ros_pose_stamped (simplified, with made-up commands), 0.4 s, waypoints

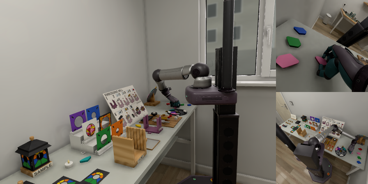R 212 -501 2, -6 -12 -99, -89 46 0, 13, tips 17 26 107, 17 66 108, 7 44 66, -10 40 59, -21 40 53. Base. Camera 258 1208 485, 18 -97 -18, -98 -17 -6
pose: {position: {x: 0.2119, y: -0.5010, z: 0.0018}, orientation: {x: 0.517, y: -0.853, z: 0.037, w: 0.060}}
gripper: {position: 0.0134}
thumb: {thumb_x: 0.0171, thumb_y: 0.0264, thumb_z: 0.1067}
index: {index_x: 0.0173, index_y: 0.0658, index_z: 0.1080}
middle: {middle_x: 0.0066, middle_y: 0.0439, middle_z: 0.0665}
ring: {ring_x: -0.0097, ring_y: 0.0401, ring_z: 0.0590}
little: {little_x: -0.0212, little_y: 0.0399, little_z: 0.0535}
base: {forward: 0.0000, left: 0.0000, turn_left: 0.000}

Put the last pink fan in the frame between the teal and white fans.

pose: {position: {x: 0.2119, y: -0.5010, z: 0.0218}, orientation: {x: 0.521, y: -0.851, z: 0.039, w: 0.058}}
gripper: {position: 0.0000}
thumb: {thumb_x: 0.0170, thumb_y: 0.0304, thumb_z: 0.1047}
index: {index_x: 0.0184, index_y: 0.0588, index_z: 0.1055}
middle: {middle_x: 0.0066, middle_y: 0.0450, middle_z: 0.0628}
ring: {ring_x: -0.0097, ring_y: 0.0411, ring_z: 0.0567}
little: {little_x: -0.0211, little_y: 0.0407, little_z: 0.0521}
base: {forward: -0.0003, left: -0.0007, turn_left: 0.000}
